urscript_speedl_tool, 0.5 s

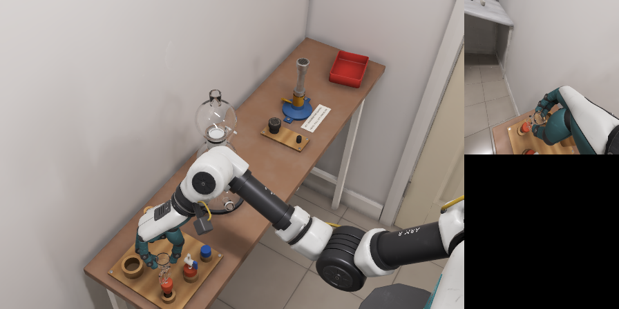R -141 930 567, 1 98 -17, -99 -1 -11, 21, tips 15 26 124, 24 62 126, 6 62 126, -10 41 57, -22 41 52. Base. Camera 1872, 0 74 68, 100 0 0

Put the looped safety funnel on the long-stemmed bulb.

speedl(in_tool([-0.080, -0.017, -0.186, 0.02, 0.01, -0.03]), a=5)
rq_move(238)
set_thumb([0.000, 0.000, 0.000])
set_index([0.000, 0.000, 0.000])
set_middle([0.000, 0.000, 0.000])
set_ring([-0.001, 0.002, -0.001])
set_little([-0.001, 0.002, -0.002])
set_base([0.000, 0.000, 0.000])
